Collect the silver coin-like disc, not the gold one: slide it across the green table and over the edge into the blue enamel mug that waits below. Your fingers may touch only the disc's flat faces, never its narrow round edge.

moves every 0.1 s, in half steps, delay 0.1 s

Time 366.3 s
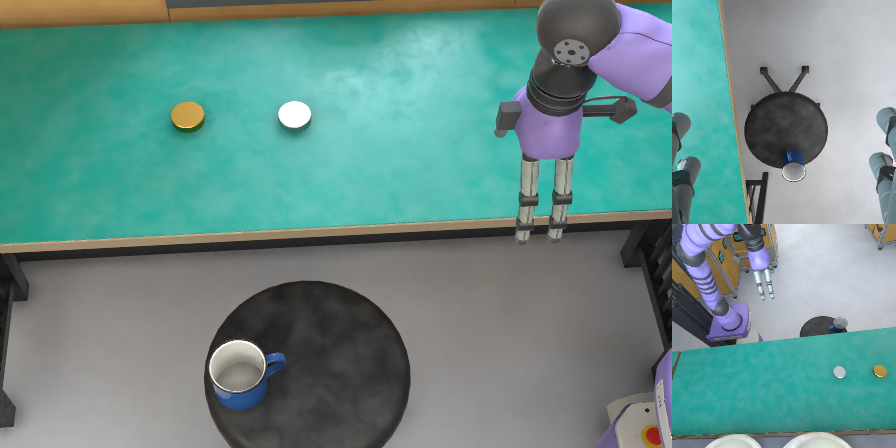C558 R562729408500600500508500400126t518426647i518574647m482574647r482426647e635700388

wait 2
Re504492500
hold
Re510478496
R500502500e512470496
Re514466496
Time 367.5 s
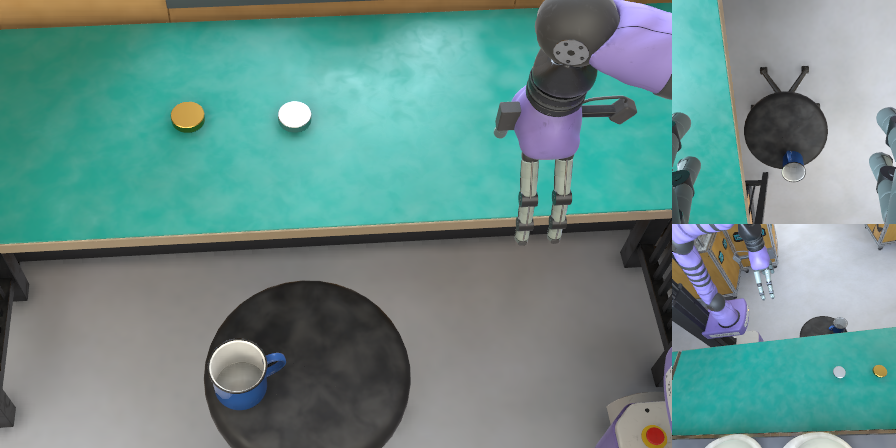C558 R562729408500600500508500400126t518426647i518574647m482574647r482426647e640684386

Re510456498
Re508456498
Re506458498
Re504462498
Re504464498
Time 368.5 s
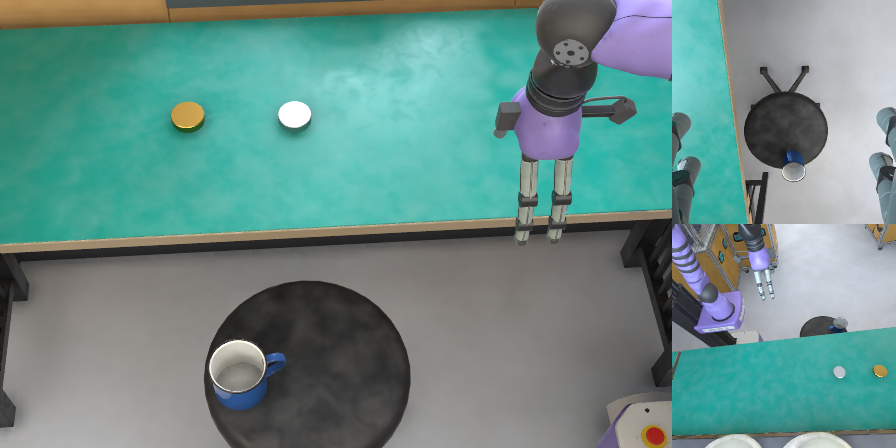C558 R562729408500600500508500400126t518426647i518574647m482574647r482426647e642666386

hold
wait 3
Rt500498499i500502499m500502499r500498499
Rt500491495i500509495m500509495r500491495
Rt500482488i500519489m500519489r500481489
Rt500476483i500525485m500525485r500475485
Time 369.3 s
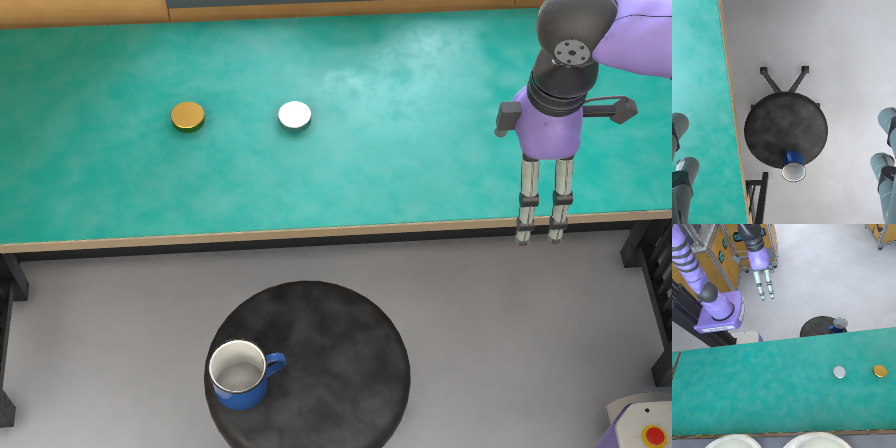C558 R562729408500600500508500400126t518421644i518578644m482578644r482422644e642666386

Rt500481485i500521486m500521486r500479486
hold
hold
hold
hold
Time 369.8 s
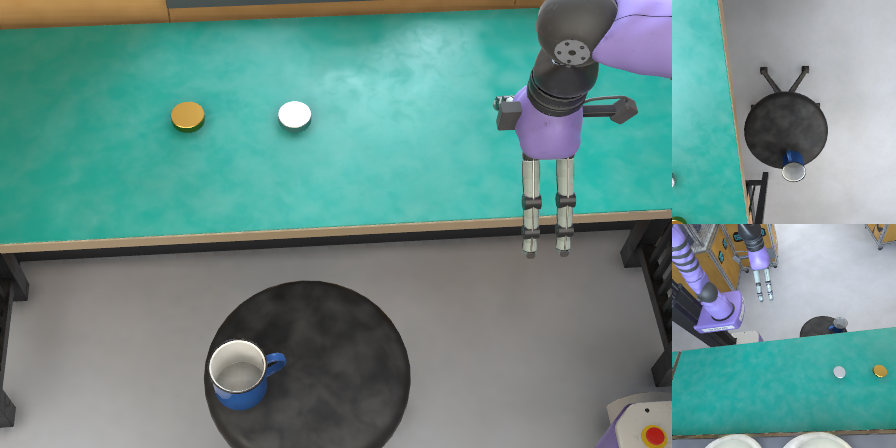C558 R562729408500600500508500400126t518399627i518602629m482602629r482398629e642666386

R490506506
R476516516500498502500
R460530529498496506500
R449540539498496508500
R437548547496494510500
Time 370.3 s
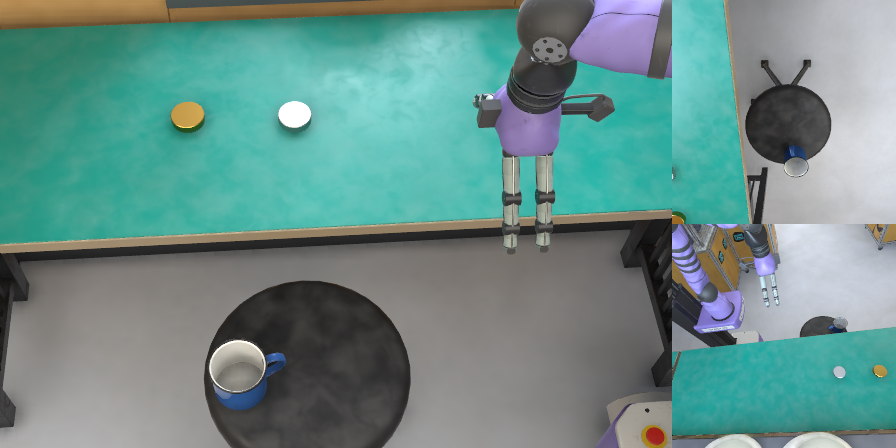C558 R554735414497600499510499401126t518399627i518602629m482602629r482398629e635668389

R431552551496492512500
R431552551496492514500
R431552551496490516500
R429552551496490516500
R429552551496490518500
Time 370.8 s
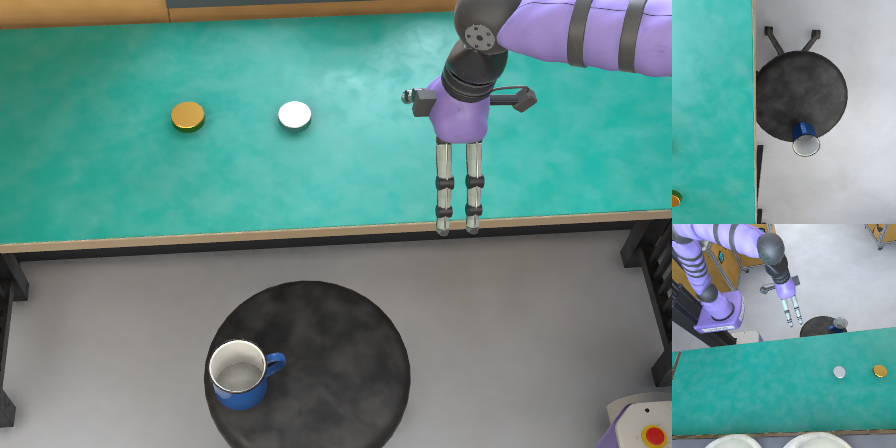C558 R534750428485599494519497402126t518399627i518602629m482602629r482398629e619675399

R429554551496490518500
R431554551496490518500
R429554551496490516500
R429552551496492516500
R429552551496492516500
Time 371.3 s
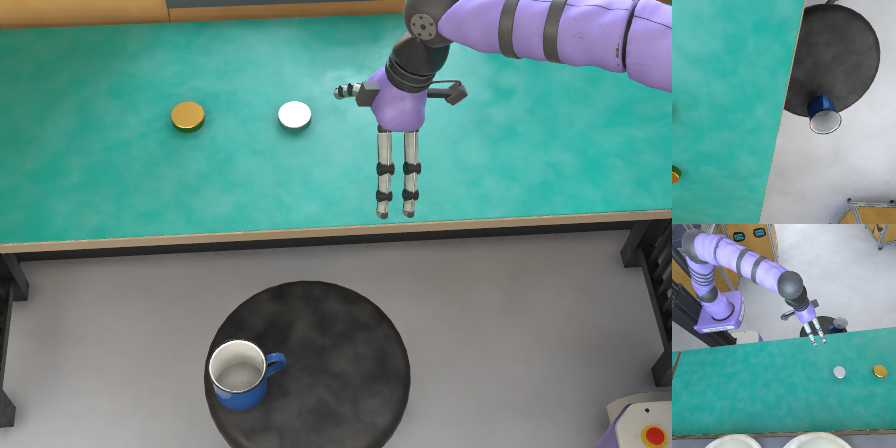C558 R514764442472595488529496404126t518399627i518602629m482602629r482398629e605689412

R431552551496492516500
R431556551496492512500
R433558547496494510500
R441556541
R453550533500500504500
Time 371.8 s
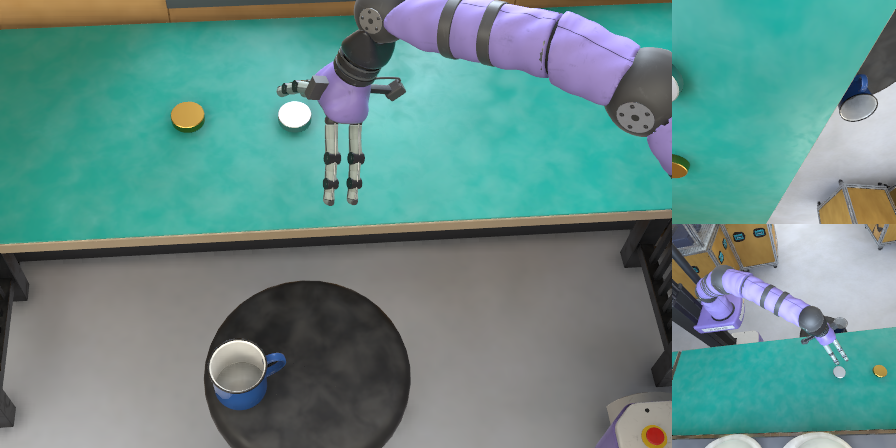C558 R496780455464592483535496406126t518399627i518602629m482602629r482398629e591714425

R468542521
R484530510
R494512504
R496502502
hold
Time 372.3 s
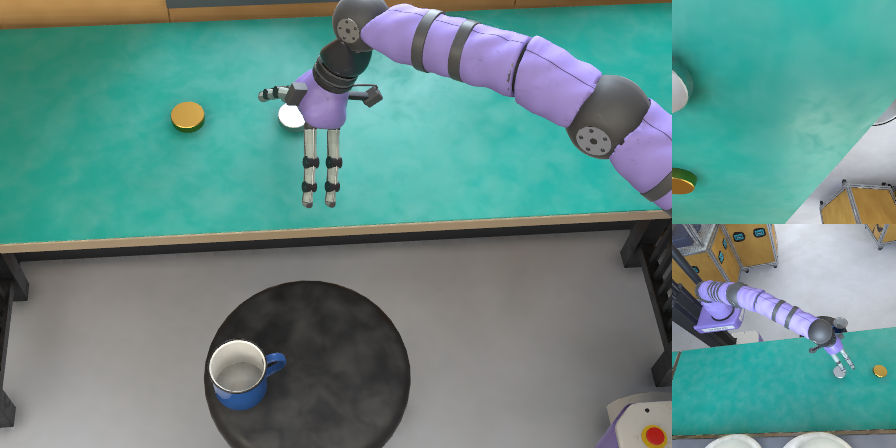C558 R491786458463591483535497406126t518399627i518602629m482602629r482398629e586724427

hold
R510512500
R516526500
R512538502
R506546502
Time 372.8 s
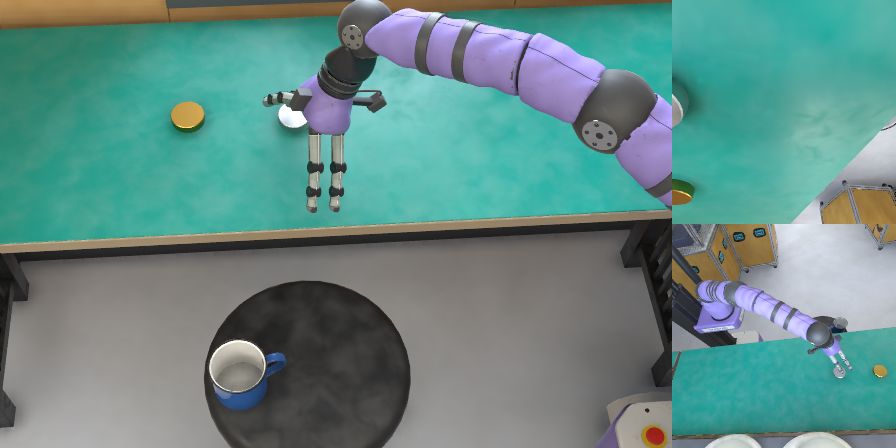C558 R493792458463591483535497406126t518399627i518602629m482602629r482398629e588722428

R502544500
R504534498
R502532496t502501501
hold
R502526492t503502501
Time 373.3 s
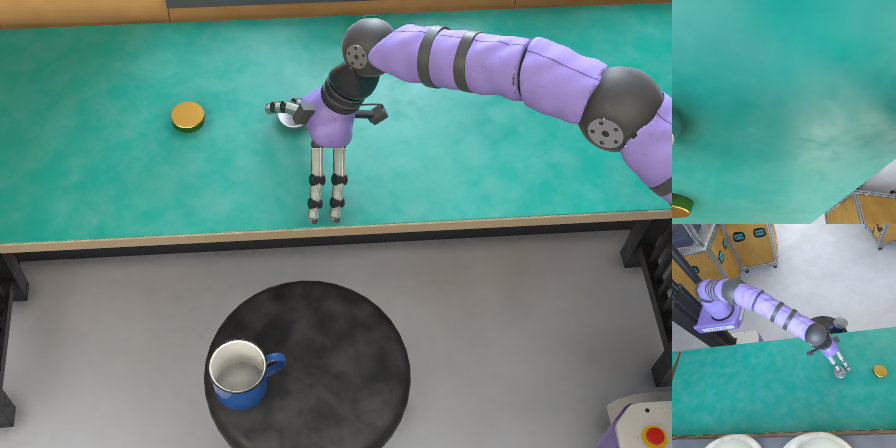C558 R493796458461591489534503406126t517398626i518602629m482602629r482398629e588720427

R504524488
R504522482
R504522476t504503502
R504522472t504504502
R506522472
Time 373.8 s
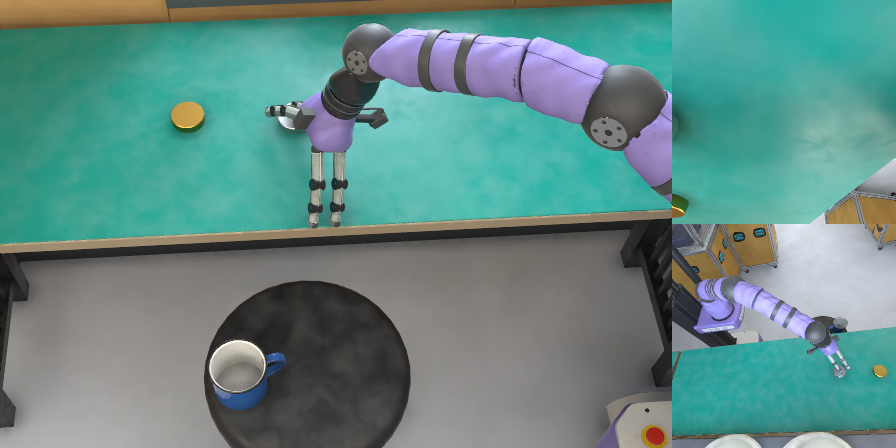C558 R493796456461591489534504406126t518397626i518602629m482602629r482398629e589717426

Rt503505502
R504522484t503505502
Rt503505502
hold
hold
R504524482
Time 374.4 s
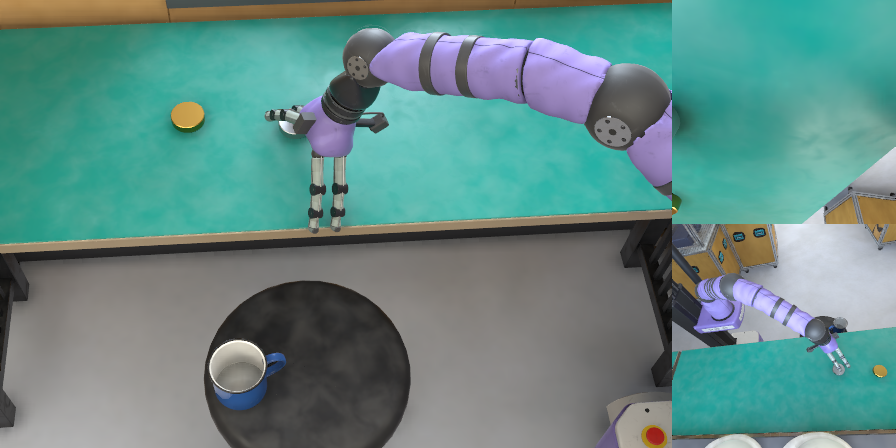C558 R494796455461591489534504406126t519399627i518602629m482602629r482398629e589716425

R506524474
R505524460e496502496
R507522448e496494490
R507518434
R509514426
